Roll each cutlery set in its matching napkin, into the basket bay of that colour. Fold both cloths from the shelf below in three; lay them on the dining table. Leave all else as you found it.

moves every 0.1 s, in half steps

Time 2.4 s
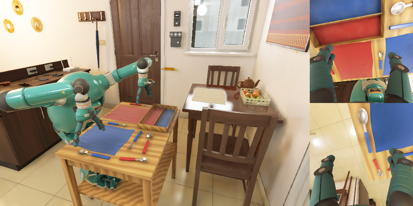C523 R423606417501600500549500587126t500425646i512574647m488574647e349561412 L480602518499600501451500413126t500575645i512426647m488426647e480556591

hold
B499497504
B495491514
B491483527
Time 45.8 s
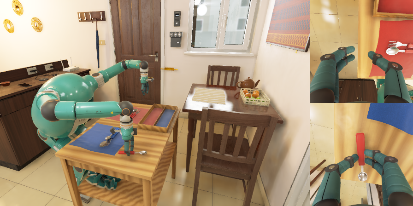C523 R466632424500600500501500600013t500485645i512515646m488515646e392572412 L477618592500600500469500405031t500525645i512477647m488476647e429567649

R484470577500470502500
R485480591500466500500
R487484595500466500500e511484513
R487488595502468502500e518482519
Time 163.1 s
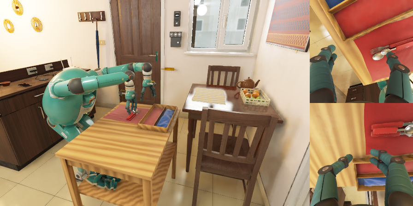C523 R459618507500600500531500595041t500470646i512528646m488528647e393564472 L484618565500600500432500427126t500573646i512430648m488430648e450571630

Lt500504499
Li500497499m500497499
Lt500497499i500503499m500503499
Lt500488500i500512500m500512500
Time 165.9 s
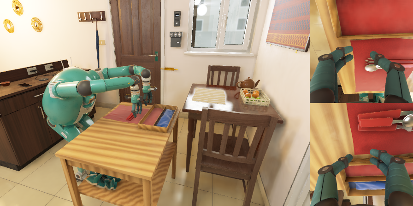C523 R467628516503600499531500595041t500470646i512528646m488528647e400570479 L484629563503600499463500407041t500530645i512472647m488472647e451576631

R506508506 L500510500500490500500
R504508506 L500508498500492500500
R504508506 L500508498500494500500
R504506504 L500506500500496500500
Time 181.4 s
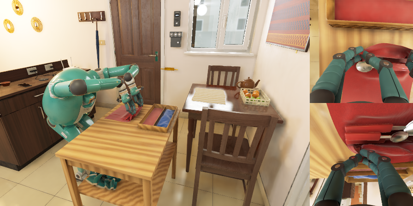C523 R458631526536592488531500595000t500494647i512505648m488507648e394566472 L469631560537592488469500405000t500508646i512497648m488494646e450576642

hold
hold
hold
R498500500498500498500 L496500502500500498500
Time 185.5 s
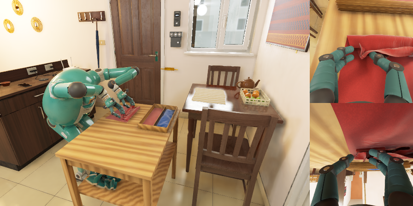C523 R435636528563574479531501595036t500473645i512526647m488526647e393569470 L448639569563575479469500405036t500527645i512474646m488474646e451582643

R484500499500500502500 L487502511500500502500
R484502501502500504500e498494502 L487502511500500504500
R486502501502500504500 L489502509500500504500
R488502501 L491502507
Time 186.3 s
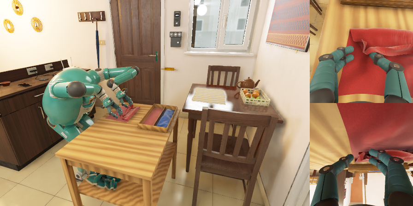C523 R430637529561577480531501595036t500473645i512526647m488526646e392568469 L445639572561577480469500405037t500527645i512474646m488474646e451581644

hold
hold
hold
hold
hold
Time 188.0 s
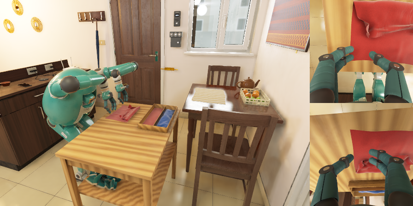C523 R417629534518598494531500595036t500473645i512526647m488526646e386560466 L432631579518598494469500405037t500527645i512474646m488474646e448572652

R479498510508500525500 L481496510510500525500
R483498509508500523500 L485498507508500521500
R487500507505500516500 L490500505505500516500
R492502505503500510500 L494500504503500510500
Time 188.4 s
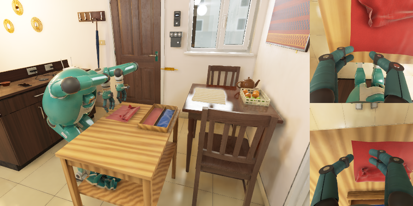C523 R413628536502600499531500595036t500473645i512526647m488526646e387562467 L429630580502600500469500405037t500527645i512474646m488474646e448573652

R496500502
hold
hold
hold
R500504500t500502500i500498500m500499500 L500506500t500499500i500501500m500501500
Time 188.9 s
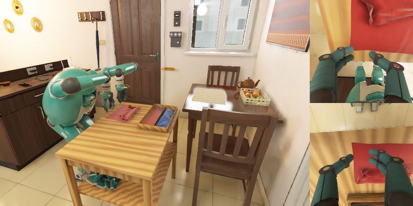C523 R412628537500600500531500595036t500473645i512526647m488526646e387562467 L428630581500600500469500405037t500527645i512474646m488474646e448573653

R500510500t500506499i500496499m500496499 L502510500t500495499i500503499m500504499
R500518500t500502500i500498500m500499500 L502518502t500499500i500501500m500501500
R500524500t500506499i500495499m500495499 L502524504t500495499i500504499m500504499
R500532500t500499500i500501500m500500501 L502532504t500499500i500500501m500500501
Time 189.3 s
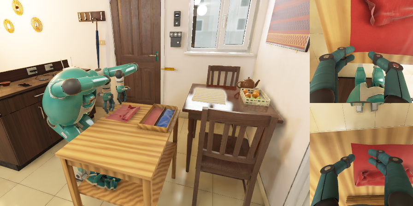C523 R412632537500600500531501595030t500476645i512523646m488524646e388564467 L428634581500600500469500405032t500525645i512476646m488476646e448575653

R500536502i500501500 L502536504t500495499i500503500m500503500
R500532502 L502532504t500502501i500499501m500499501
R500528500e504510500 L502528504
R500520500502498498500e500504500 L502520502e500506504
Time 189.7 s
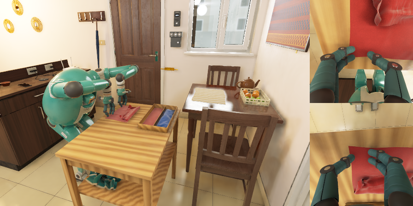C523 R412638537500600500531501595031t500476645i512524646m488524647e390568467 L429640582500600500469500405029t500523645i512477646m488477646e449579654

R500510500 L500512502e500500502
R500504500500500500500 L500504500e500500502
Le500502498
hold
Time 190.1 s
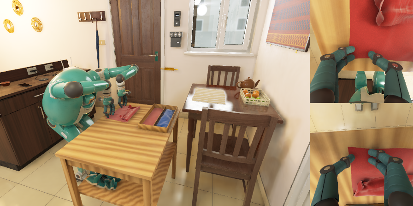C523 R413640537500600500531500595031t500475645i512524646m488524647e390568467 L429642582500600500469500405032t500525645i512476647m488476647e449579654

hold
hold
R500502500
R500504500
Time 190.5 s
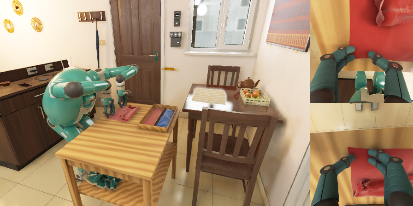C523 R412641537500600500531500595031t500475645i512524646m488524647e390568467 L429642582500600500469500405032t500525645i512476647m488476646e449579654

R500504500 L500504500
R500506500
Li500499500
Rm500501500
hold
hold
Rt500499501
Ri500500501
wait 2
Rt500503500i500496500m500497500 Lt500496500i500503500m500504500
Rt500505500i500495500m500496500 L500502496t500495500i500505500m500505500
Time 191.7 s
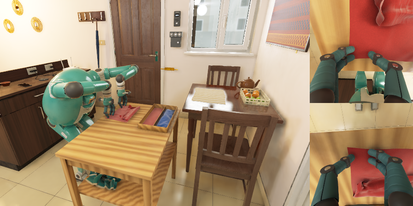C523 R412641537500600500531500595031t500476645i512523647m488524646e390568467 L429642582500600500469500405031t500525645i512476646m488476646e449579654

R500504500i500495500m500496500 L497504492t500495500
Rt500505500i500495500m500496500 L497504490t500495500i500505500m500504500
R500506500t500504500i500495500m500496500 L497502490t500495500i500505500m500504500
R500506500t500504500i500495500m500496500 L497504488t500495500m500504500
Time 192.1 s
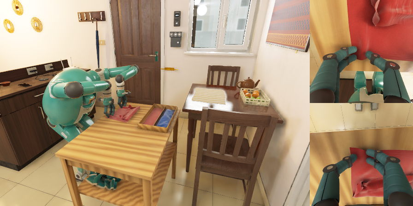C523 R413641537500600500531500595021t500481645i512520647m488519646e390568467 L428642581500600500469500405021t500519645i512481646m488481646e449580652

Rt500504500i500495500m500496500 L497504488t500495500i500505500m500504500
R500504500t500504500i500495500m500496500 L497502490t500496500i500504500m500504500
Rt500504500i500495500m500496500 L495502490t500496500i500504500
R500506500t500504500i500494500m500496500 L495504490t500496500i500504500m500504500
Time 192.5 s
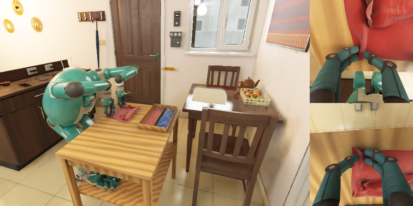C523 R413641538500600500531500595012t500486645i512515647m488514646e390568467 L428643578500600500469500405009t500512645i512487646m488486646e450580649

Rt500504500i500494500m500496500 L497504488t500496501i500504501
R500504500t500504501i500494500m500496501 L497504488t500497501i500504501m500503501
Rt500504501i500494500m500496501 L497504490t500496500i500504500m500504500
R500506500t500504500i500494500m500495500 L498504494t500495500i500505500m500504500
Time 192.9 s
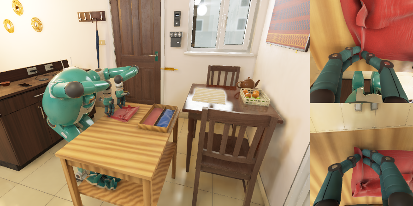C523 R413641538500600500531500595002t500491646i512509647m488510647e390568468 L427642576501600500469500405000t500508645i512491647m488490646e450580647

Rt500505500i500494500m500494500 Lt500495500i500505500m500504500
R500506498t500505500i500493500m500494500 Lt500495500i500505500m500504500
Rt500501499i500498499m500493499 Lt500500499i500506499m500505500
R500506498t500503499i500496499m500495499 Lt500500499i500507499m500506500
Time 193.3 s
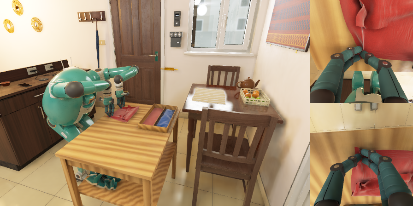C523 R413641538501600500531500595000t500492647i512507648m488507648e390568468 L427642575501600500469500405000t500506646i512493648m488491647e450580646

Rt500508497i500493497m500493497 L500504500
R500504496t500512495i500490496m500491496 Li500503499m500501499
Rt500515494i500488495m500489495 Lt500493497i500505497m500504498
Rt500513494 Lt500488495i500508496m500507497
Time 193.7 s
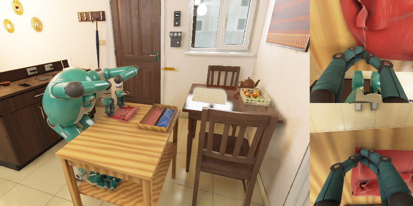C523 R413641538500600500531500595000t500493646i512506648m488505647e390568468 L427642576500600500469500405000t500509646i512496648m488494647e450580646

Lt500486494i500510495m500509496
hold
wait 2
R500500498 L500498500
R500492498 L500492500
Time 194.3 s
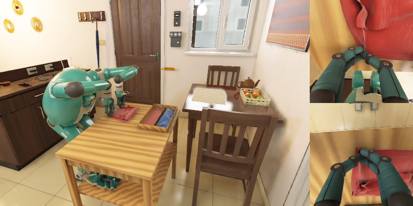C523 R413641538500600500531500595000t500494646i512506648m488505647e390568467 L427642575500600500469500405000t500507646i512496647m488494647e450580646

R504480500 L504480500
R508468499 L508470499500498500500
R512460497 L510462499502498502500
R516456495500502502500 L514458497
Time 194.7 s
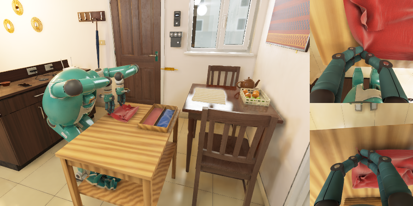C523 R414634538500600500531500595000t500494646i512506648m488505647e389565467 L428636575500600500470500405000t500507646i512496647m488494647e450577647

R522456494500500504500 L520460494500500504500
R527460492500500506500 L524462494502500506500
R531464492502500506500 L529466492502500506500
R535468489502500506500 L531470490502500506500
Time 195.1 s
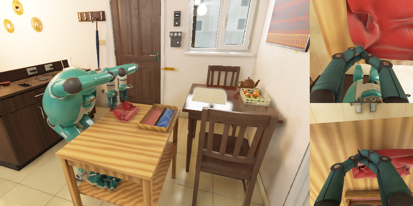C523 R421624536496600502531500595000t500494646i512506648m488505647e389563468 L434627574495600502470500405000t500507646i512496647m488494647e449574646

R539472487503500508500e505492508 L535474489503500508500
R541476487503500508500e507490511 L537478489503500508500
R543484487503500508500 L541484489503500508500
R545490484501500508500 L543488487503500508500
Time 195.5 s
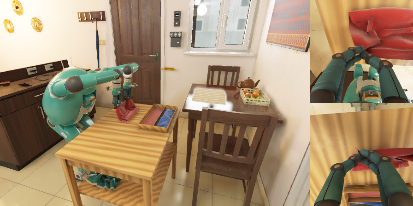C523 R430620533489599504531500595000t500494646i512506648m488505647e390561470 L443622571489599504470500405000t500507646i512496647m488494647e450573644

R547494484503500510500 L543492485503500510500
R547498484503500510500 L543496485503500510500
R547500484503500508500 L545500486503500508500
R547500484503500508500 L543502487503500508500e504502472
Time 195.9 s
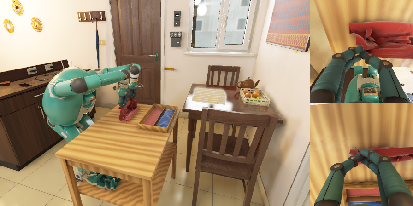C523 R440619530482598506531500595000t500494646i512506648m488505647e395564475 L453622568481598506470500405000t500507646i512496647m488494647e450574638

R545508484503500508500 L541508487505500508500e501500468
R543518485503500508500 L541514487503500508500
R541524485501500508500 L539520487503500508500
R539528487500500506500 L537526487502500506500
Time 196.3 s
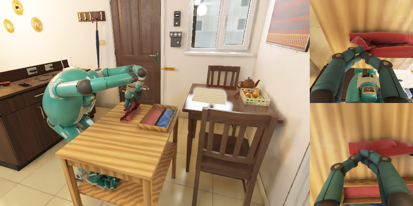C523 R450623527475597508531501595000t500494646i512506648m488505647e401569480 L461625565475596508470500405000t500507646i512496647m488494647e451576631

R535532487502500506500 L535528487502500506500
R533534487503500508500e520520528 L533530489502500506500
R531536490502500506500 L529534492502500506500
R527538492500500506500 L525536492502500506500
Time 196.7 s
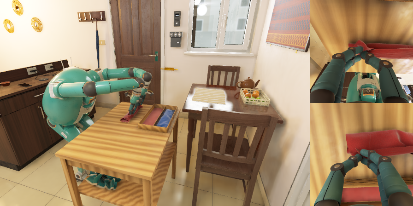C523 R456629524471595510531500595000t500494646i512506648m488505647e405574486 L467631563470595510470501405000t500507646i512496647m488494647e451580624

R521538492500500506500 L521534492502500504500
R518534495 L518530495500500504500
R512524497500500502500 L512522497
R506514498 L506514498
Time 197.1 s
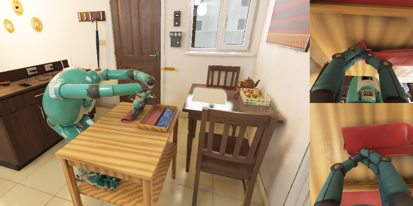C523 R460637523467594510531501595000t500494646i512506648m488505647e409579492 L471638562467594511470500405000t500507646i512496647m488494647e450584619

hold
hold
hold
R502500500
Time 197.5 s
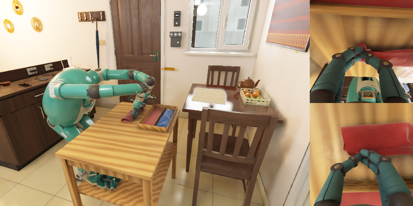C523 R460637523467594510531501595000t500494646i512506648m488505647e409580492 L471638562467594511470500405000t500507646i512496647m488494647e450584619

hold
R502502500500500498500 L502502500500500498500
R502504498500500494500 L504504500500500496500
R504506498497500490500 L506506500497500490500
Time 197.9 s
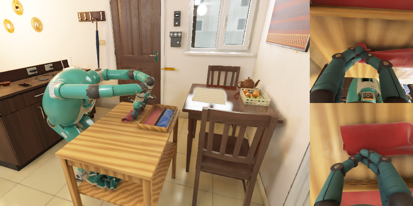C523 R461638523470595510531500595000t500494646i512506648m488505647e408579491 L472639562470595510470500405000t500507646i512496647m488494647e450584619

R506508498495500486500 L506510498495500486500
R506508498495500482500 L508512497495500484500
R506508498497500484500 L508510497495502484500
R506506498497500488500 L504506498495502488500
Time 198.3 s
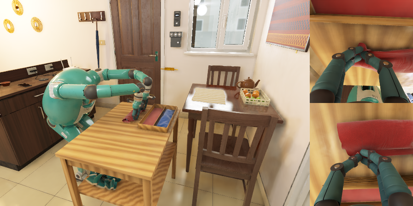C523 R462639522480598507531500595000t500494646i512506648m488505647e406578486 L473641561480598507469500405000t500507646i512496647m488494647e451584623

R504504500497500492500 L504504500497500492500
hold
L500502500
hold
hold
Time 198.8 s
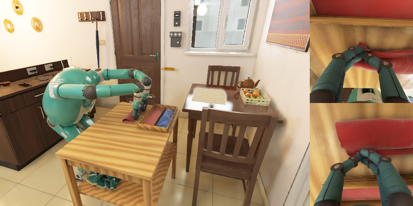C523 R463640522484599506531500595000t500494646i512506648m488505647e405578485 L474642561483598506469500405000t500507646i512496647m488494647e451584625

Ri500489495m500491496
R502502498500500498500t500505496i500496497m500498497 L502502500500500498500t500495496i500503497m500502498
R504502496500500496500t500492499i500509499m500510499 L506502500498500496500t500508499i500490499m500491500
R504502496498500494500t500482499i500517499m500518499e496492494 L508502501498500494500t500517500i500481500m500483500
R506502496497500492500t500480501i500519500m500519501e496488494 L510502501497500492500t500519500i500480500m500482500
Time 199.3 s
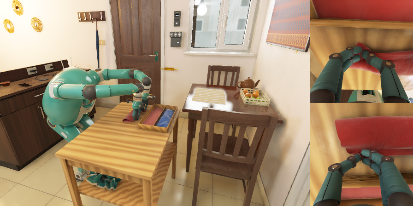C523 R463640522486599505531499595000t500491645i512508646m488509646e405577484 L475642561485599505469500405000t500509645i512493646m488491646e451584626

R508502493497500492500t500487500i500513500m500513500 L512502501497500492500t500513500i500486500m500488500
R509502491497500492500t500495500i500506500m500506500 L514502499497500490500t500505500i500494500
R509502491497500492500 L516502499497500490500
R511500491497500492500 L516500501497500492500
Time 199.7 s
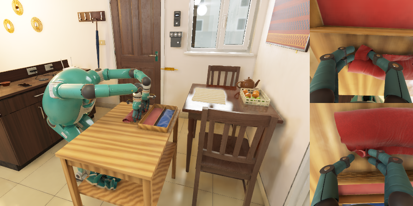C523 R465641520492600503531500595032t500475645i512524646m488524646e404576483 L478643561492600503469500405032t500525645i512476646m488476646e451583627

R513500489497500492500 L518500501497500492500
R513500489497500492500 L518500501497500492500
R511502491497500492500 L516500501497500492500
R508500493 L512500499498500494500
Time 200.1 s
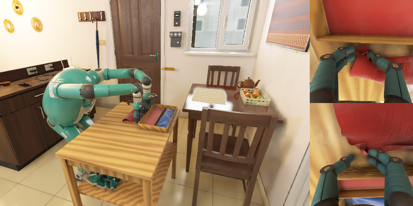C523 R469641518499600501531500595032t500475645i512524646m488524646e403576482 L482643561499600501469500405032t500525645i512476647m488476646e451583628

R504500496498500498500 L506500500
R504500498
hold
L500500500
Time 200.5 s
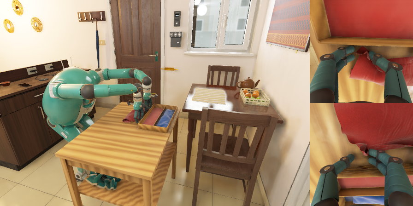C523 R469641517499600500531500595032t500475645i512524646m488524646e403576482 L483643561499600500469500405032t500525645i512476647m488476646e451583628

hold
R500498500
R498490500 L500494500
R498480500500496498500 L500488500
R496464500502490498500 L500478502500500498500
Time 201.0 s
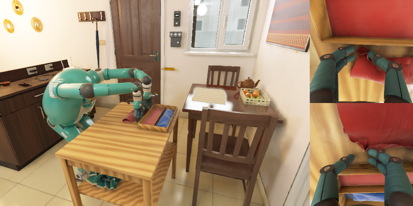C523 R469638517500600500529500596032t500475645i512524646m488524646e403575482 L483641561500600500469500405032t500525645i512476647m488476646e451582628

R494452502502486500500 L500470502
R492454505500480500500 L500464504
R489466507500472500500 L501460508
R485474509500470500500 L499460514
